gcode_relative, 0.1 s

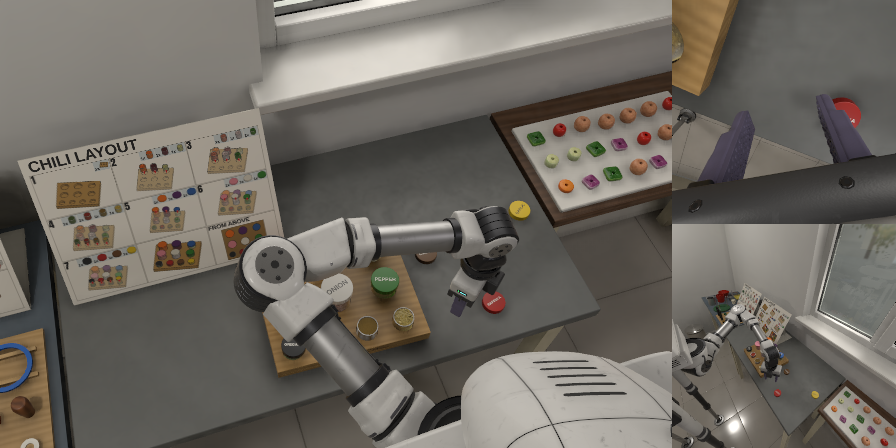R 538 -193 70, 0 1 -100, 61 -79 -1, 55. Base. Camera 109 241 1165, 50 -20 -84, -33 -94 3

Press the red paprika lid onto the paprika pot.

G91 G1 X-0.9 Y-19.2 Z-8.3
